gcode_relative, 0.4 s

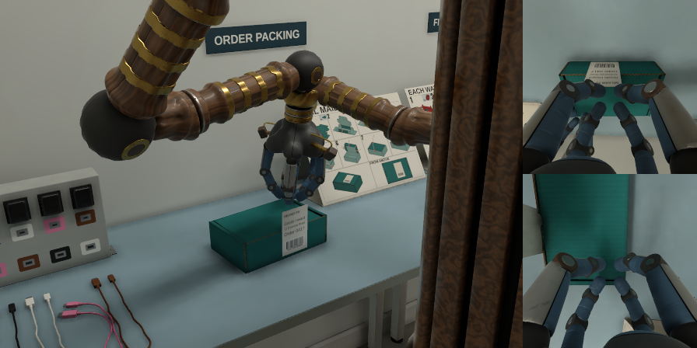R 618 -62 112, -3 27 -96, 77 -61 -19, 28, tips 0 -24 179, 23 0 179, 0 24 178, -24 0 179. L 484 9 166, 17 2 -99, -76 64 -11, 25, tips 0 23 179, 22 0 178, 0 -22 179, -22 0 178. Base. Camera -405 577 590, 82 -46 -34, -50 -87 -4

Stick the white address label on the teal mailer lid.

T1 G91 G1 X0.6 Y1.2 Z-11.2 A0.0 B0.0 C0.0 S28.1
T2 G91 G1 X1.9 Y-12.1 Z-29.3 A-0.1 B-0.2 C0.0 S25.8
